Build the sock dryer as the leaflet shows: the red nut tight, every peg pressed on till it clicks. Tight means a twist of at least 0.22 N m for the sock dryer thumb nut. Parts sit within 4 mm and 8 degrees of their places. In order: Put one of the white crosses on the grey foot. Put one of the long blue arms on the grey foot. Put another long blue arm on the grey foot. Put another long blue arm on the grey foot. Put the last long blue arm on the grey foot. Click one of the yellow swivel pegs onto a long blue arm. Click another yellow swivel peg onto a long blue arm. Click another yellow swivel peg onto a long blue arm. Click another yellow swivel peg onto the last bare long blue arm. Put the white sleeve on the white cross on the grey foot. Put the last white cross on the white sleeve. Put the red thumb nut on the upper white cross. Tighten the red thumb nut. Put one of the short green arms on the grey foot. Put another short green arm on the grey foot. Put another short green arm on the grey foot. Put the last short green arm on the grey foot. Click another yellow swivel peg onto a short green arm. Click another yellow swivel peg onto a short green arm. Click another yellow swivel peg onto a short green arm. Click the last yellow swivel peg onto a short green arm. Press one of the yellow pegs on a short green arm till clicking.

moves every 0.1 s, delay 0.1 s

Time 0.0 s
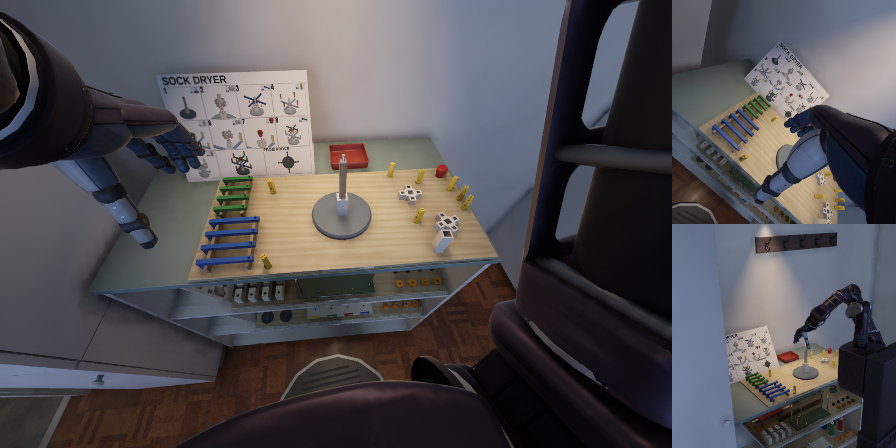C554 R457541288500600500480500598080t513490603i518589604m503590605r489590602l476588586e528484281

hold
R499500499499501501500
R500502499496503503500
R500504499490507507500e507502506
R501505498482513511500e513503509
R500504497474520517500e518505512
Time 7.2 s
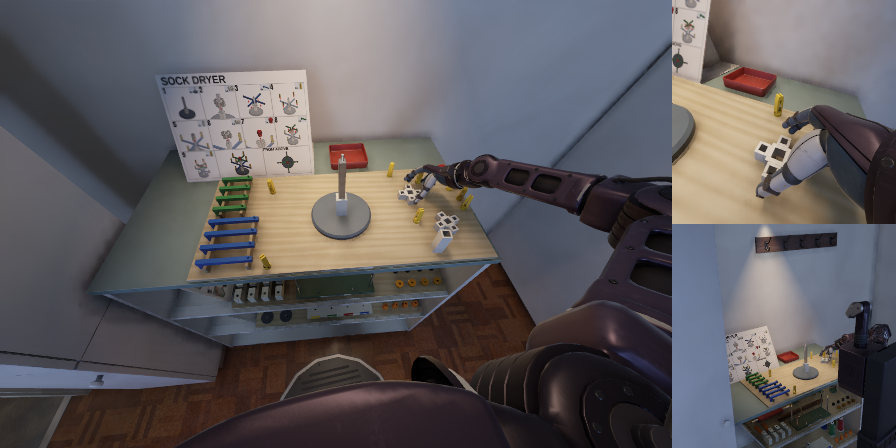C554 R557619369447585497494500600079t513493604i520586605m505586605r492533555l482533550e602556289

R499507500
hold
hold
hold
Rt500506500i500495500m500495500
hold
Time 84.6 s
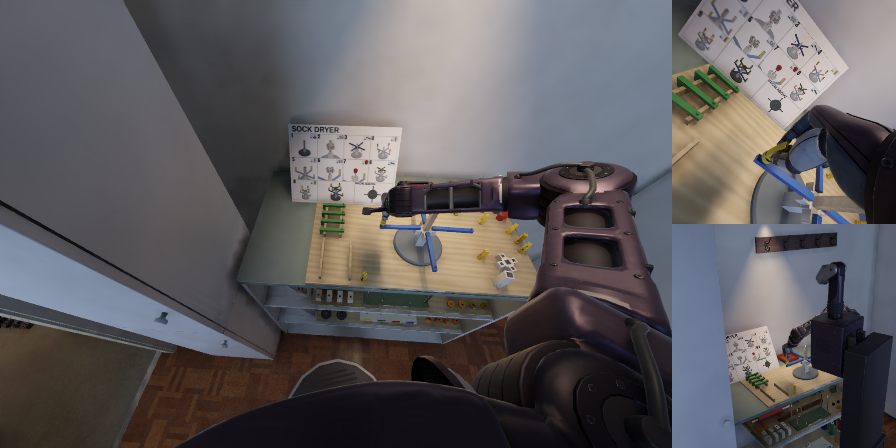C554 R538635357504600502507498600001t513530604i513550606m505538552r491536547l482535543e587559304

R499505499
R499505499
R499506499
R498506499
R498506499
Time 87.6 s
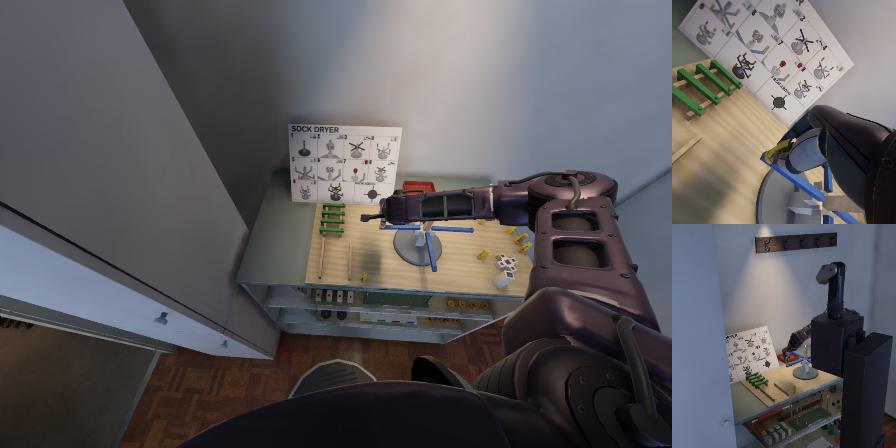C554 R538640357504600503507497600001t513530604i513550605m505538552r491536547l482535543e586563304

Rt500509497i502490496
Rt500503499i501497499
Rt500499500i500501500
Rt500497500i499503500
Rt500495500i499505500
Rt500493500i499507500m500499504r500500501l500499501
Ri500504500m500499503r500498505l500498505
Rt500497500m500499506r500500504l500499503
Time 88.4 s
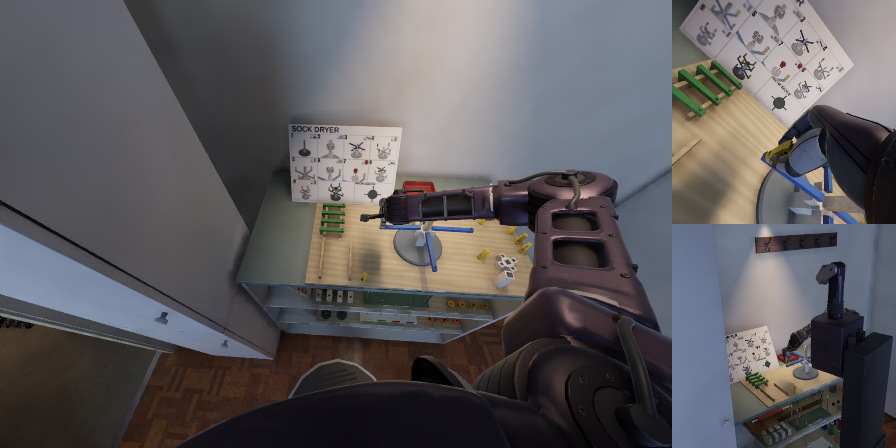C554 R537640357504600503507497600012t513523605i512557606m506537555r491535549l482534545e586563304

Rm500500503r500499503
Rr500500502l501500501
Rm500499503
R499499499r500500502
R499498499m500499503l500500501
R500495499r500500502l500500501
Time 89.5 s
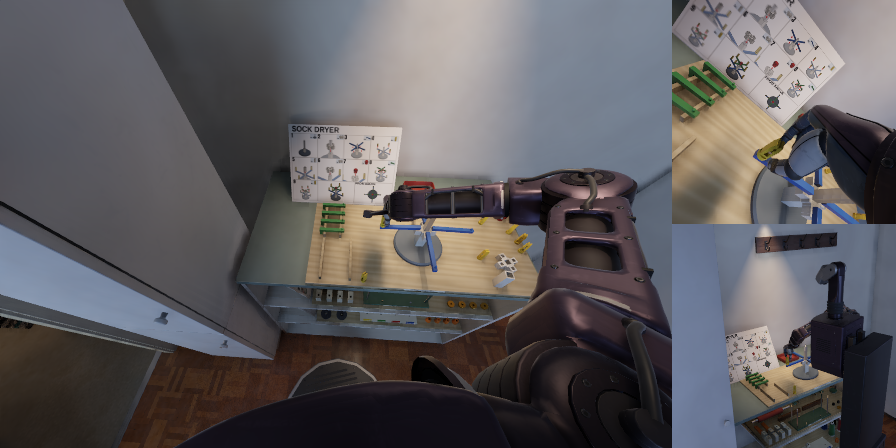C554 R542633355504600502513497599012t513522605i513557606m506536562r491534555l482533549e592559300

R541480478499520501500e527487474
R546486475499523501500l501500501
R547495475499523501500
R545502476500522501500
R538508480500518501500
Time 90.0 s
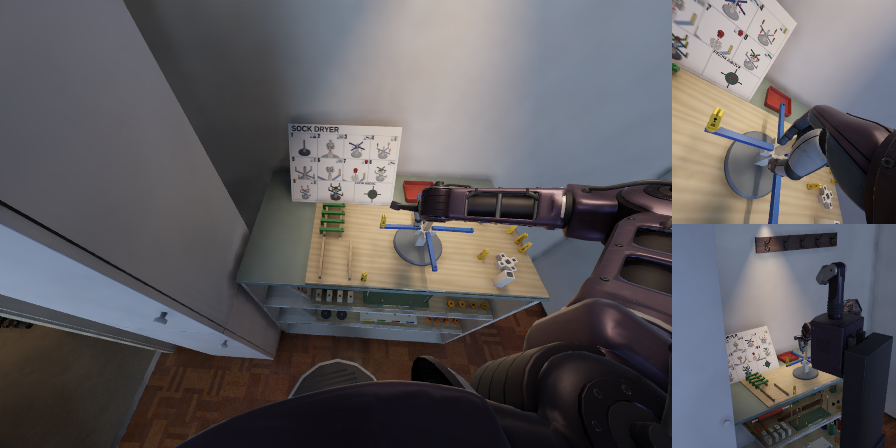C554 R563626345502600501546498589012t513522605i513557606m506536562r491534555l482533550e604556286

R529511484500514500500
R518510490499509500500
R511508494499506500500
R505504497500503500500
hold
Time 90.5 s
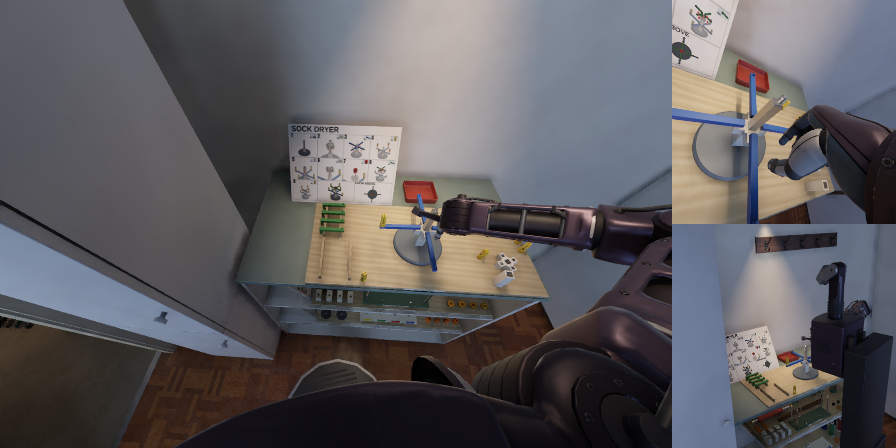C554 R575631339501600500563499578012t513522605i513557606m506536562r491534555l482533550e607557281

hold
hold
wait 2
R497500500
hold
hold
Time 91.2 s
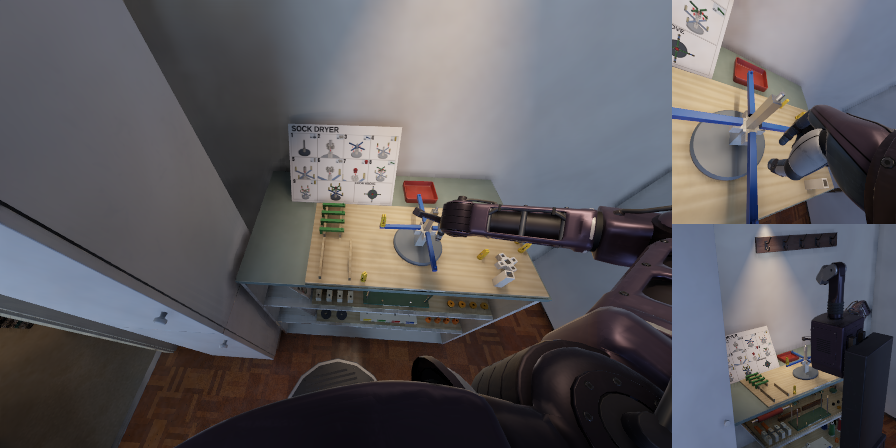C554 R574631339501600500563499578012t513522605i513557606m506536562r491534555l482533550e607557282

R499499500
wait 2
B500498500
B500492500
B500484501
B500475501
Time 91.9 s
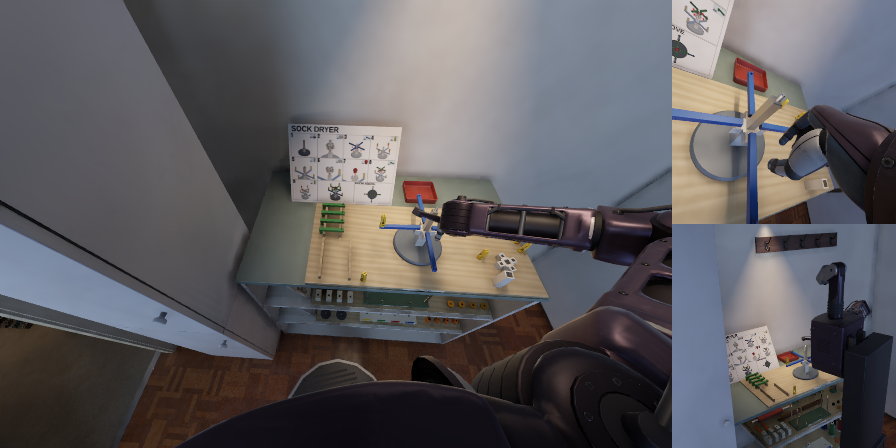C554 R575631339501600500563499578012t513522605i513557606m506536562r491534555l482533550e608557282

B501466501
B501458501
B501452502
B500448502
B501445502
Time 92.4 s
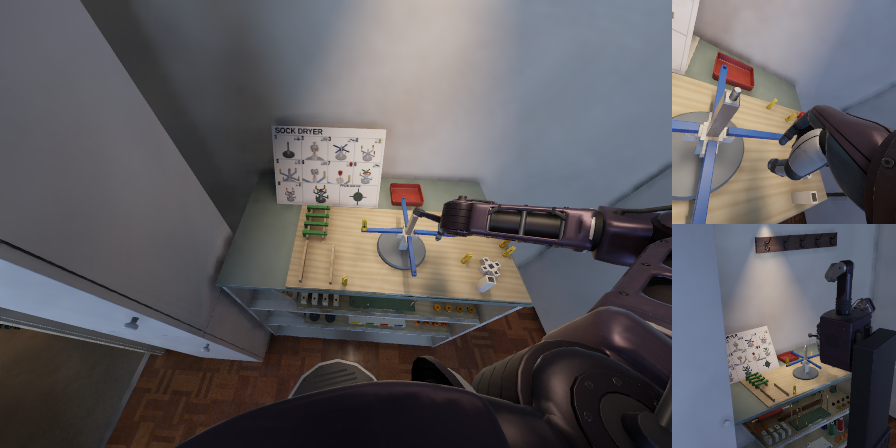C554 R575631339501600500563499578012t513522605i513557606m506536562r491534555l482533550e610557282

B501442501
B501441502
B501440502
B501443502
B501447501
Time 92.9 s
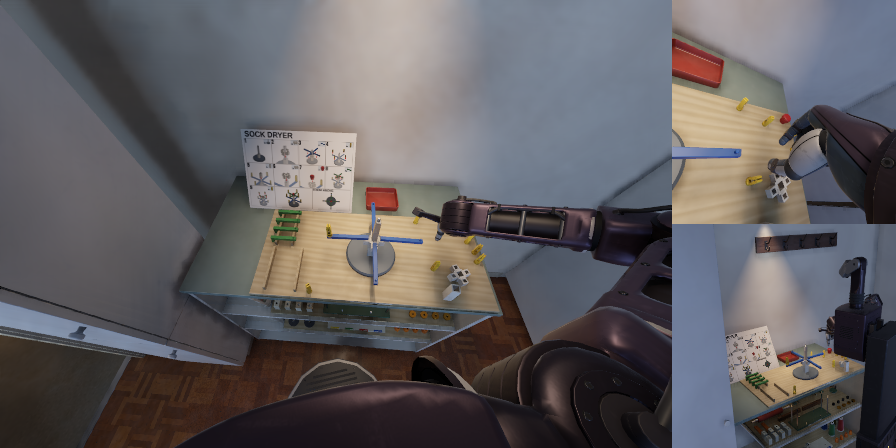C554 R575631339501600500563499578012t513522605i513557606m506536562r491534555l482533550e609557282

B500451502
B500458502
B500465501
B501473500
B501482500
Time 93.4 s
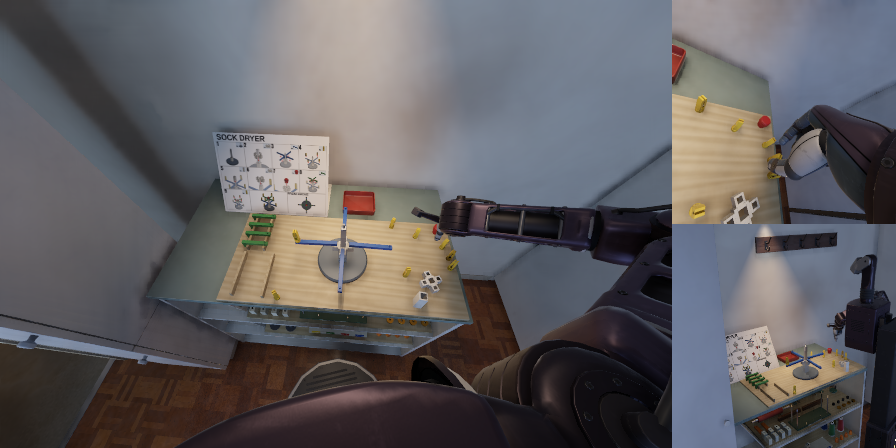C554 R574631339501600500563499578012t513522605i513557606m506536562r491534555l482533550e605557282

B500491501
hold
hold
hold
hold
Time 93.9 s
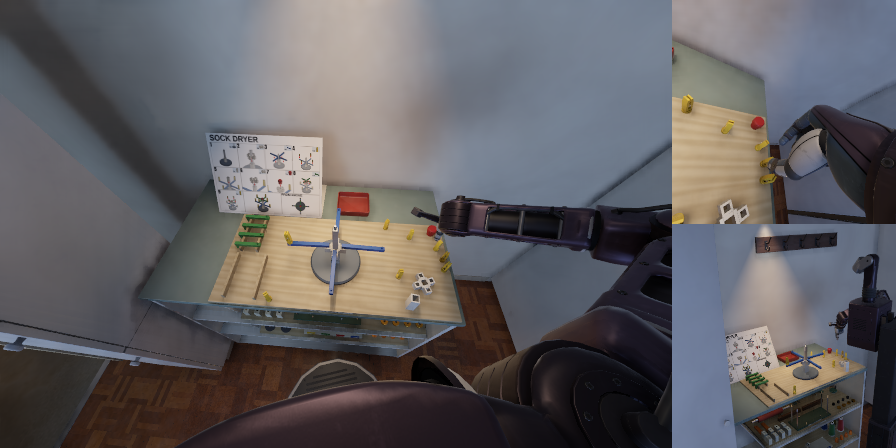C554 R574631339501600500563499578012t513522605i513557606m506536562r491534555l482533550e607557282

hold
hold
hold
hold
R502503498500501500500
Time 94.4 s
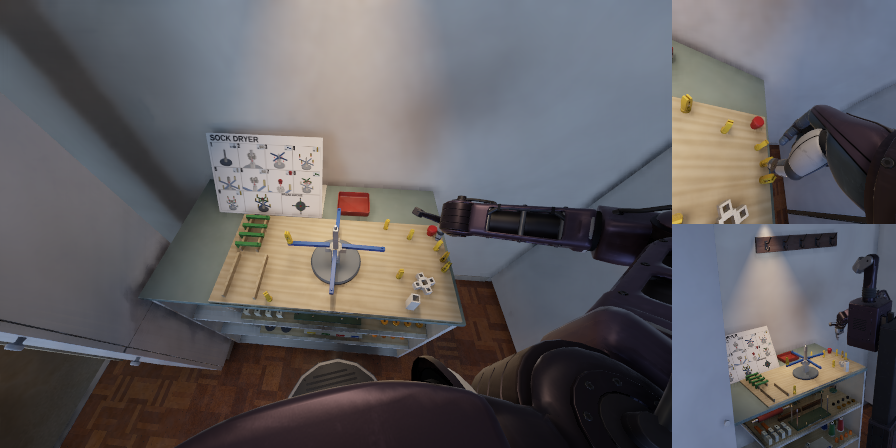C554 R574631339501600500563499578012t513522605i513557606m506536562r491534555l482533550e607557282

R506508496500503500500
R512516493500505500500
R517523491500507500500
R523531489500509500500
R526537487500510500500
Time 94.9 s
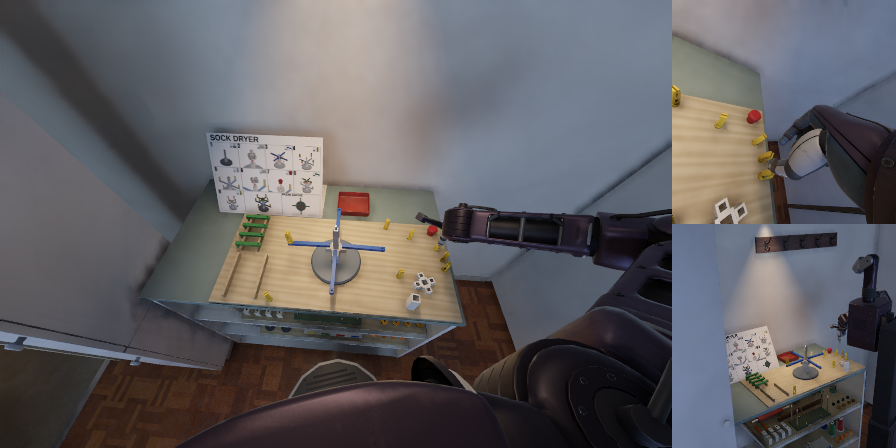C554 R582640336501600500570499571012t513522605i513557606m506536562r491534555l482533550e607559280

R523536487500509501500
R519531489500508501500
R513521493501506500500
R508513496
R502506498
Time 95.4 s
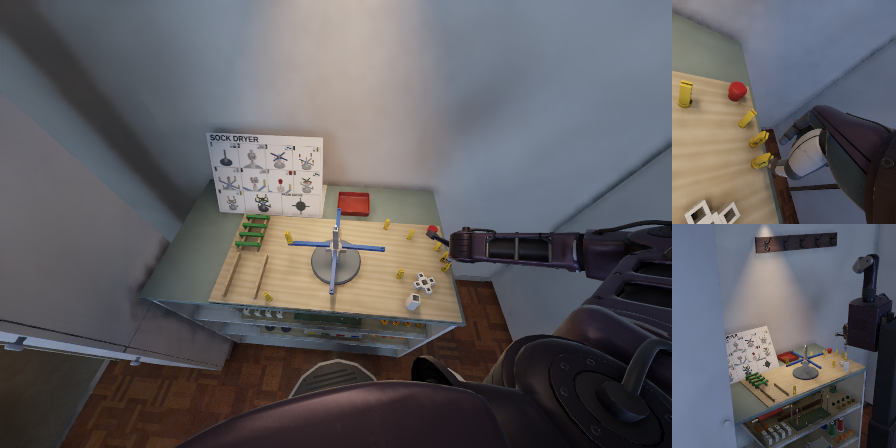C554 R590653331500600500578500563012t513522605i513557606m506536562r491534555l482533550e606563281

hold
R499500499
hold
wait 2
R499502499
R499507500499500500500
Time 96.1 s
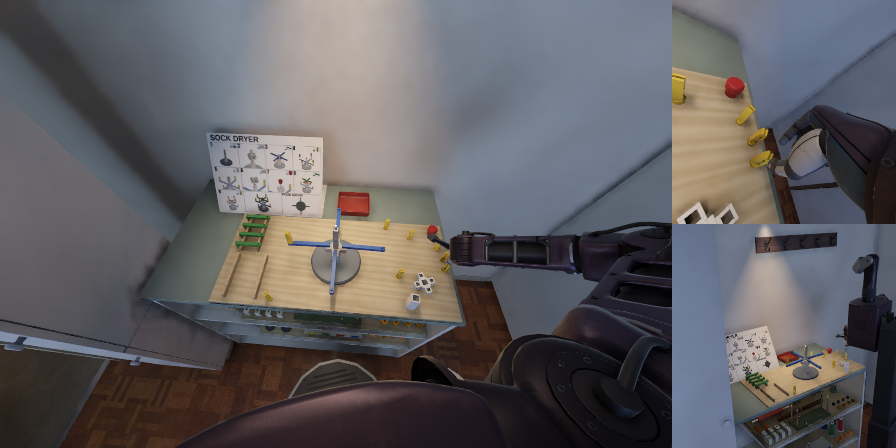C554 R591655331500600501578500563012t513522605i513557606m506536562r491534555l482533550e606564281

R499514500
R499519500e492507511
R499520500
R499516500
R499511499
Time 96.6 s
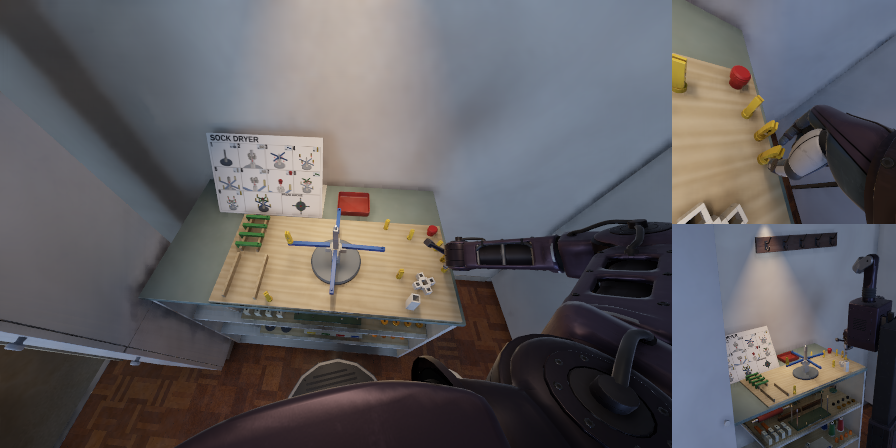C554 R591663331500600500578500563012t513522605i513557606m506536562r491534555l482533550e603567285

R499506499
hold
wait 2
Rt500505500i500494500
hold
Rt500505500i501493500
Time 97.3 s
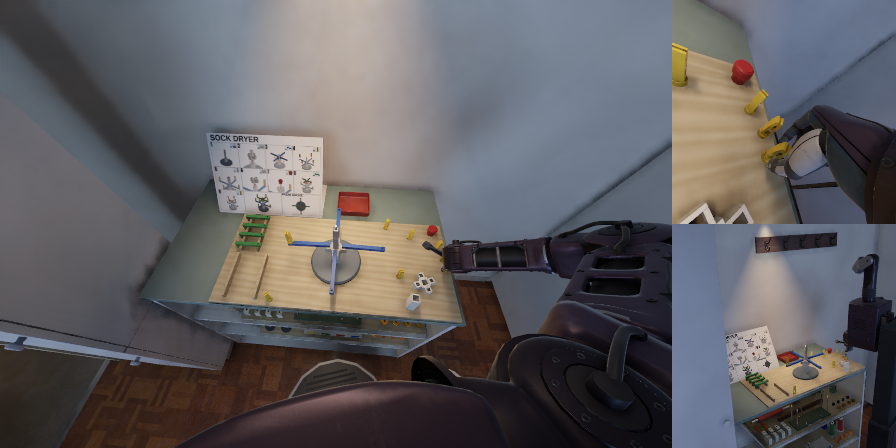C554 R591665331500600500578500563007t513525605i513553606m506536562r491534555l482533550e602569286

Rt500505500i501493500
Rt500505500i501494500
Rt500501499i500496499
Rt501505498i501493497l500500499
Rt501510496i502489495m500500498r500500498l500500498
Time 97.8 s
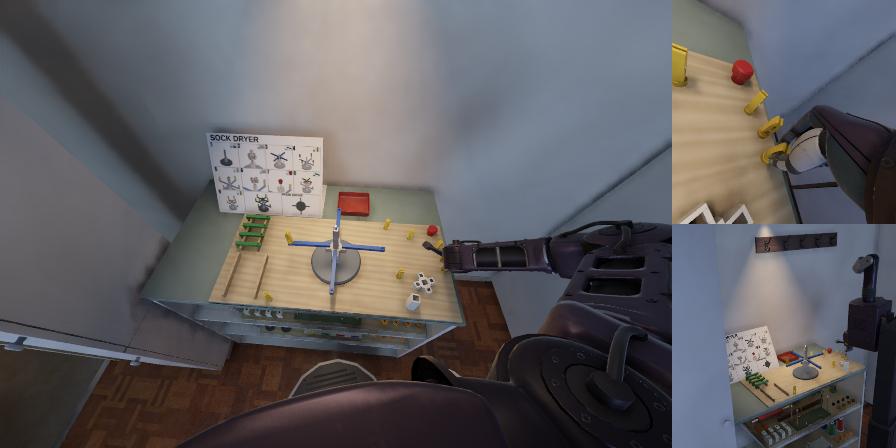C554 R591665331500600500578500563003t513527605i513549606m506536562r491534555l482533550e602569286

Rt501514496i502488496m500500497
Rt501513496i502489496r500500498l501500498
Rm500500497r500500498l501500498
Ri502488495r500500498
Rm500500497r500500498l500500498
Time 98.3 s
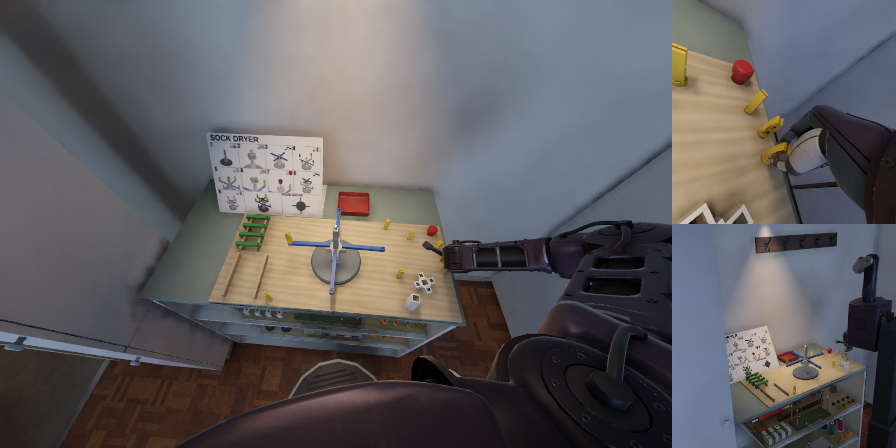C554 R591665331500600500578500563001t513528604i514548606m506537558r491534552l483533547e602569286

hold
Rm500500497r500500498l500500498
R499499500500499500500
R496497500500498500500
R492493500500497500500m500501498r500501498l500501498
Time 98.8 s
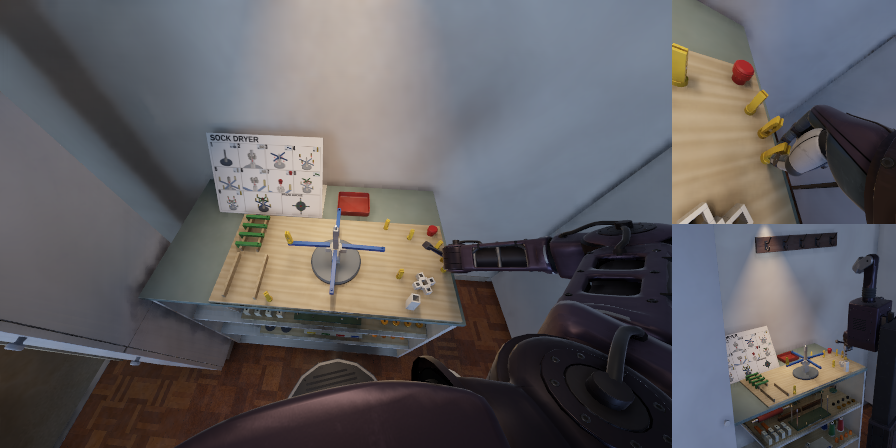C554 R591665331500600500577500564001t513528604i514548605m506537554r492534550l482533545e602568285

R484486501500494500500
R476480502501490500500
R466473503501486500500
R458468503500483500500r500501499l500501500
R453466504500481501500
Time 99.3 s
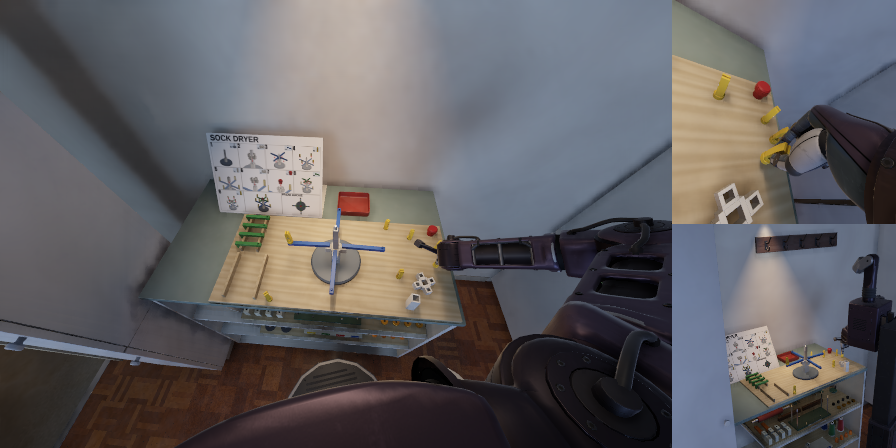C554 R578654332500600500564500577002t513528604i514548605m506538553r492535548l482534543e604565285

R450467504500480501500e498491506
R447467505501478501500e495489511
R447470505501478501500
R447474505500478501500
R450479504500479501500
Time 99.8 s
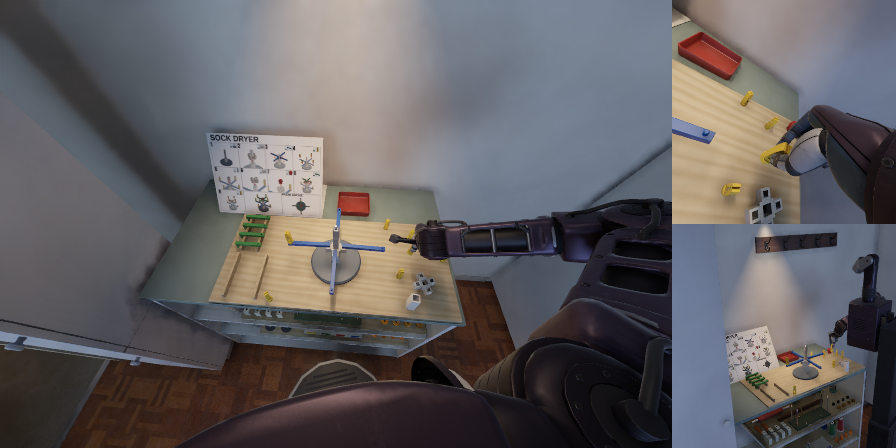C554 R550637335498600501528500596002t513528604i514548605m506538553r492536547l482535543e601561290

R456483504500482501500
R465489503500486501500
R474494502500490501500
R483498500500493501500e493497508
Re497496504
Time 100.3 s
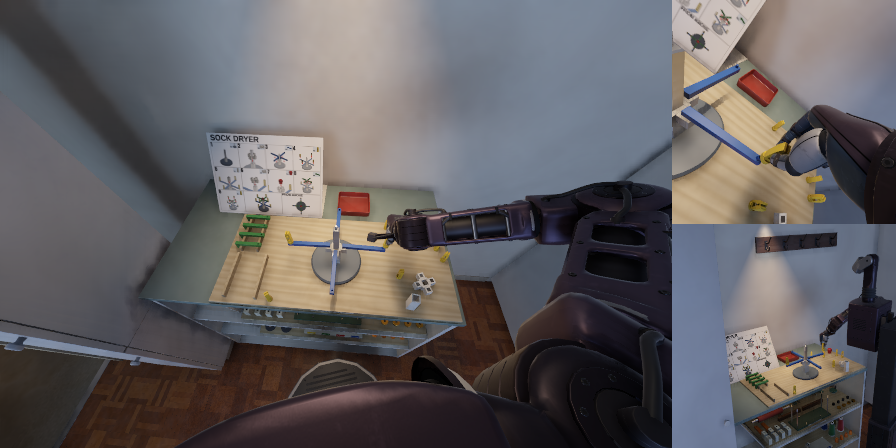C554 R537634336497600500510500600002t513528604i514548605m506538553r492536547l482535543e595560297

hold
hold
hold
Rt503512496i502489496
hold
hold
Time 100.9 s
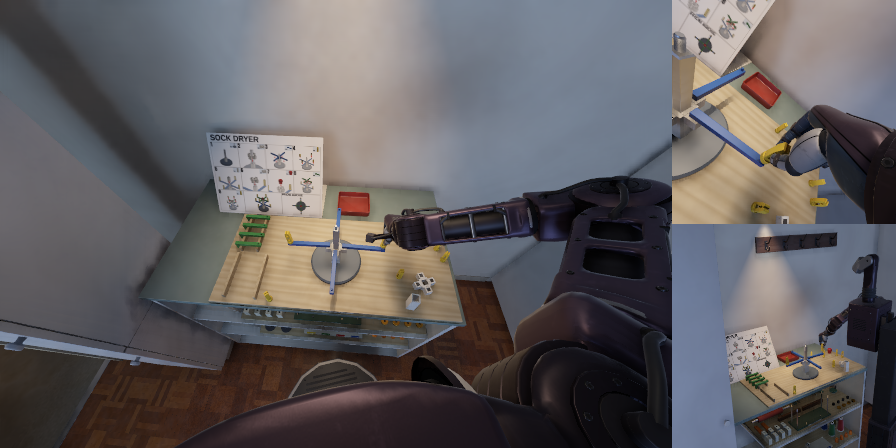C554 R536634336497600500509500600001t514528604i514548605m506538553r492536547l482535543e595559297

R499500500501501499500
R499501500501502499500
R499502499501503499500
R498503499
R499504499501501500500
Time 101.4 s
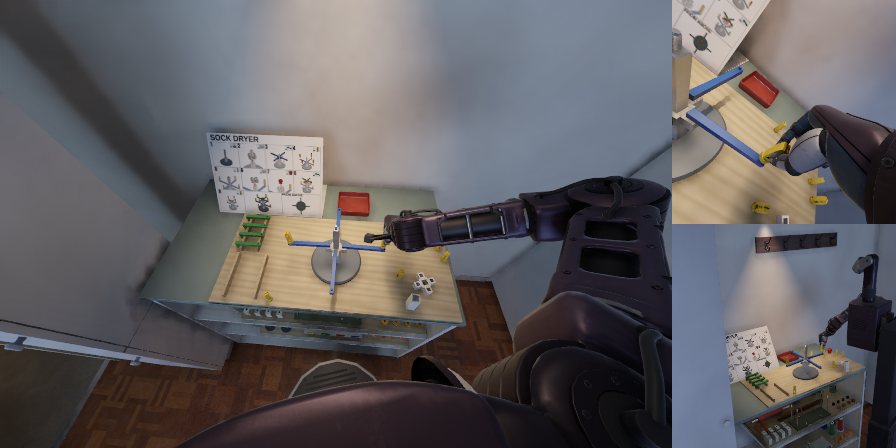C554 R536635336498600501512499599001t514528604i515548606m506538553r492536547l482535543e594560298

R499505499501501500500
R500505499
R500506499
R500506500
R500506499
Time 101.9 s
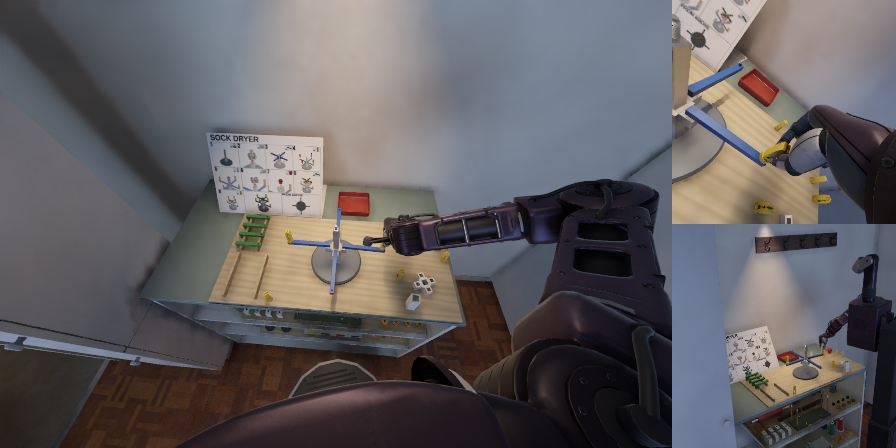C554 R536637336498600502513498599001t514529604i515548605m506538553r492536547l482535543e593562298

R500506499
R501508499
R502509500
R502510500
R501510499
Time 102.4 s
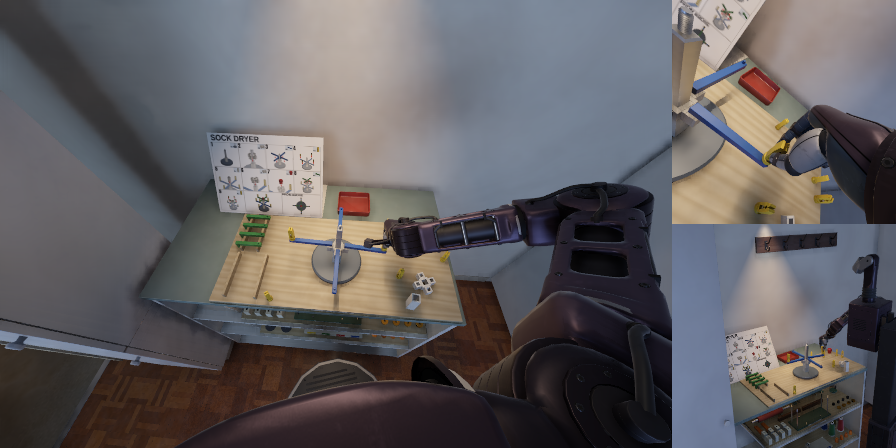C554 R537640336498600502513498599001t514529604i515548606m506538553r492536547l482535543e593563298

R500508499
R499507499
R500508499
R500509499
R500509499
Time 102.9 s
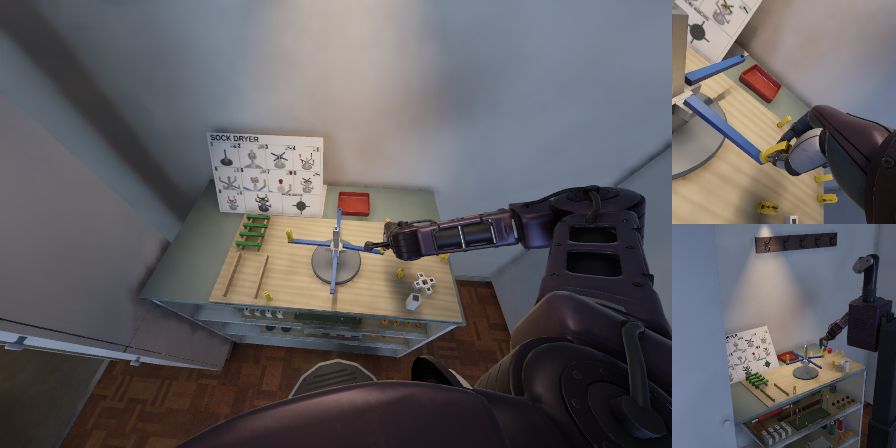C554 R538643336498600502513498599001t514529604i514548606m506538553r492536547l482535543e593565299

R498498500
hold
hold
hold
hold
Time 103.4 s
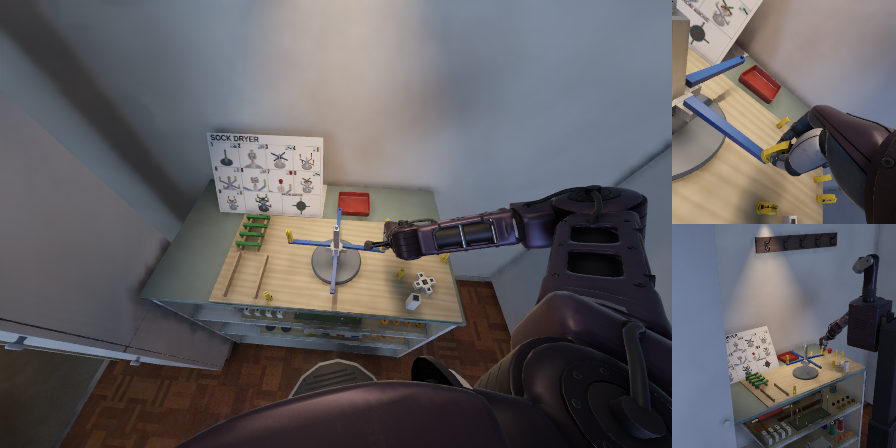C554 R537641337498600503513498599001t514529604i514548605m506538553r492536547l482535543e593564299

hold
R499500499
R498497499
R498494500
R498493500
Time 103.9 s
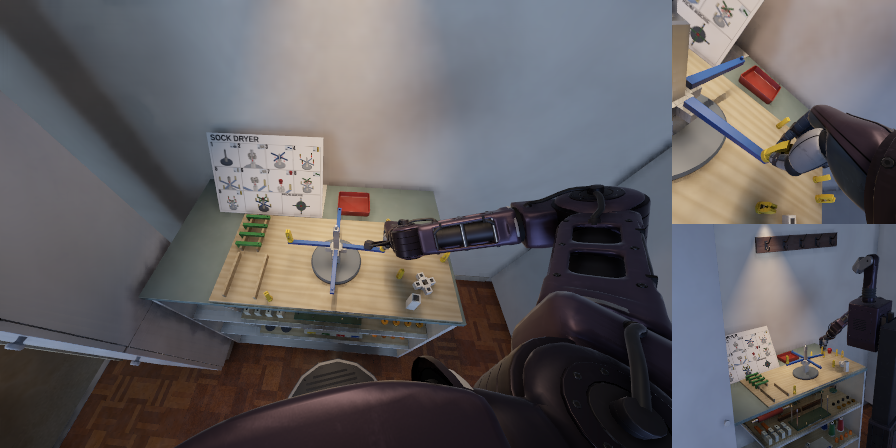C554 R537639336498600502513498599001t514529604i515548606m506538553r492536547l482535543e593564298

R498494499
hold
hold
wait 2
Rt500511497
R500499499
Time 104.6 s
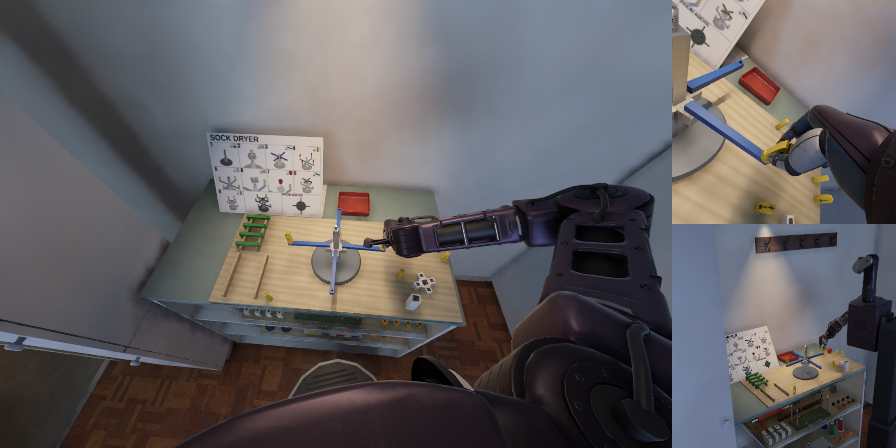C554 R537639336498600502513498599002t514528604i515548606m506538553r492536547l482535543e593563298

hold
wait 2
Rt500506498i500494498
Rt500500499i500499500
Rt500498500i500502500
Rt500496500i500504500
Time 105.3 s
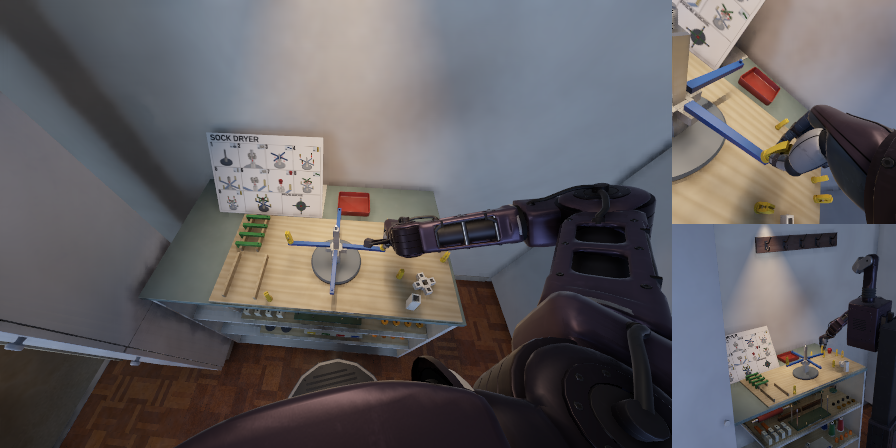C554 R537638336498600502513498599004t514526604i514550606m506538553r492536547l482535543e594563298

Rt500494500i500508499m500499502r500500501l500500501
Rt499495500i499507500m500500505r500499504l500500503
Rt499498500m500500505r500499503l500498504
Rm500500505r500499505l500499502
Rt499500500i499500500m499500504r500499504l501498503
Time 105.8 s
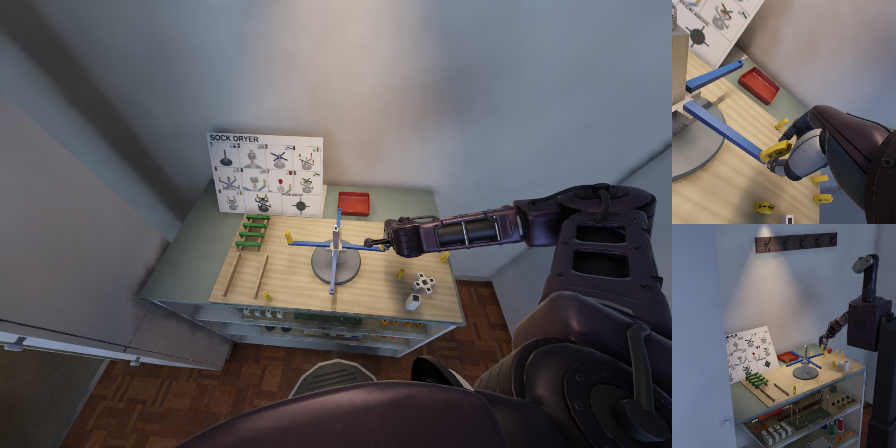C554 R537638336498600502513498599012t513522604i513557606m506537559r492534552l481534546e594563298

Rm499499504r500499504
R500497499m500500502r500500502l501499502
R501492500499499500500m500500502l500500502
R507488502497497500500m500500501r500500501
R515487504494494500500
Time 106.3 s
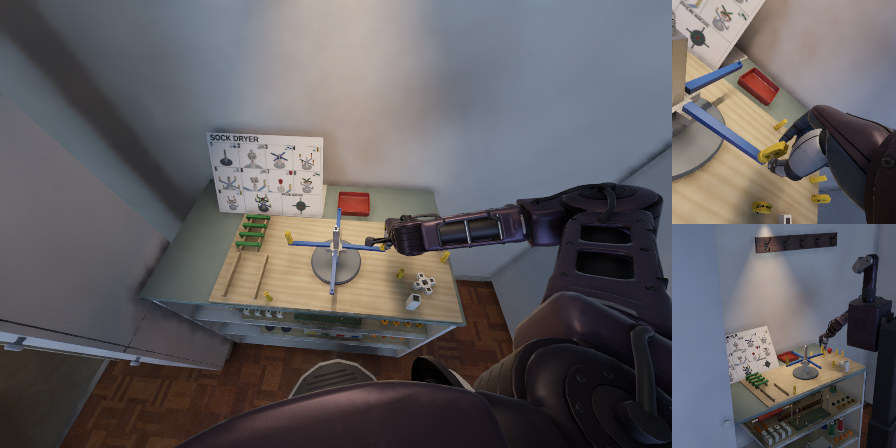C554 R539635336498600499510501600012t513522604i513557606m505536562r492534555l482533550e595561296

R526491508490490500500
R536499511487486500500
R544508514485483499500e513486485
R549517516486481498500e507494491
R550522516489480498500e503500496
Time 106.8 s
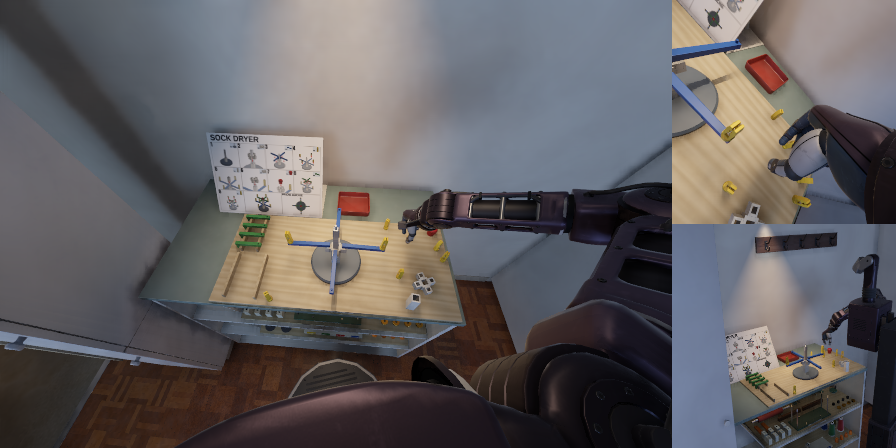C554 R559639343503597477484523596012t513522604i513557606m505536562r492534556l482533550e602555289

R551525515493480498500
R549524514500480500500
R546523511507481502500
R541522508512484504500
R535519506515487505500
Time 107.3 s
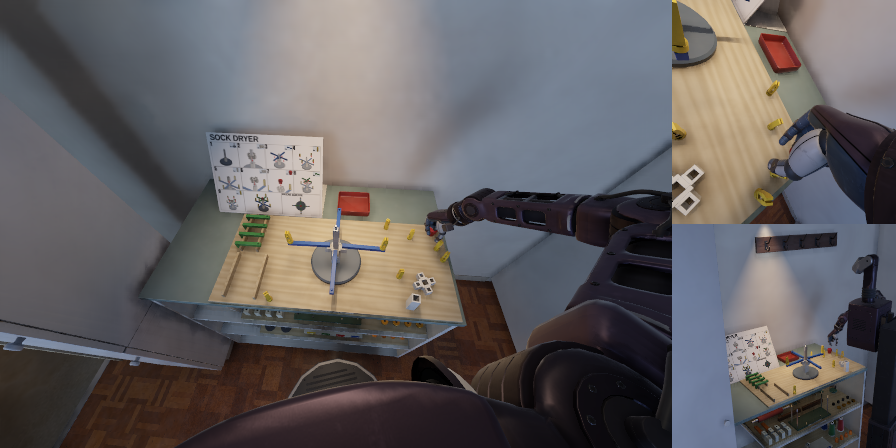C554 R581649349507598482457519588012t513522604i513557606m505536562r492534556l482533550e603560287

R529515505515489506500
R520510503512492505500
R511505501508496504500
R503501500505498502500
hold
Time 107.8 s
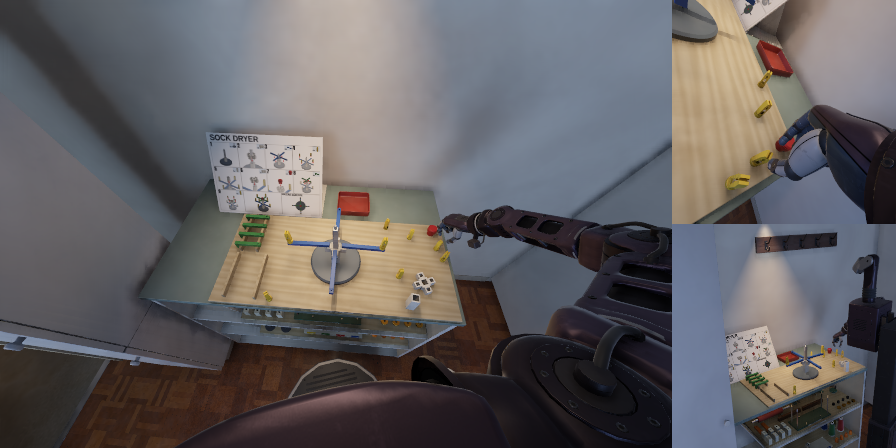C554 R590654351500600500446500584012t513522604i513557606m505536562r492534556l482533550e605568281

hold
hold
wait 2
R497499499
hold
hold
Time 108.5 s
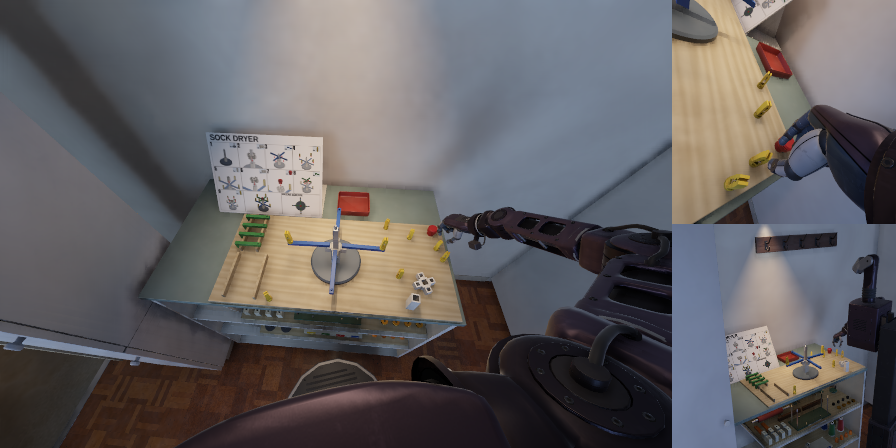C554 R590654351500600501446500584012t513522604i513557606m505536562r492534556l482533550e605568281

hold
R499503499
R499507499
R498514499499501500500
R498518500
R498520500
